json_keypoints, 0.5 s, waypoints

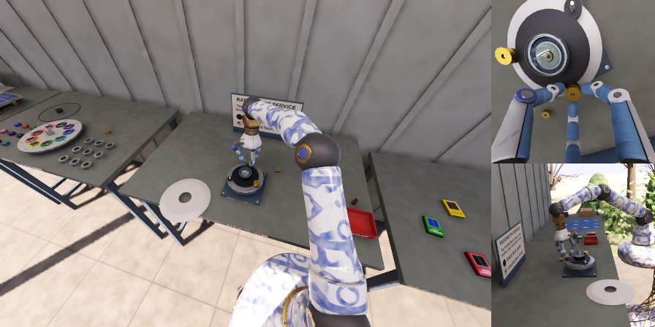R 536 310 93, -13 -1 -99, 86 49 -12, 31, tips 0 -23 147, 20 12 146, -21 12 147. Base. Head 17 48. Camera 16 174 673, 64 19 -74, 29 -96 0
{"arm": {"points": [551.9, 310.6, 211.8, 514.4, 297.3, 95.8, 558.3, 322.3, 89.9], "thumb": [0.0, -23.3, 146.9], "index": [20.1, 11.6, 146.4], "middle": [-20.8, 11.6, 146.7]}, "base": [0.0, 0.0, 0.000], "head": [0.289, 0.839]}

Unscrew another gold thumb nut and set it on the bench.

{"arm": {"points": [550.9, 310.5, 208.8, 516.2, 325.7, 92.1, 555.5, 293.9, 87.3], "index": [19.4, 12.0, 146.5], "middle": [-21.3, 11.7, 146.9]}, "head": [0.287, 0.839]}
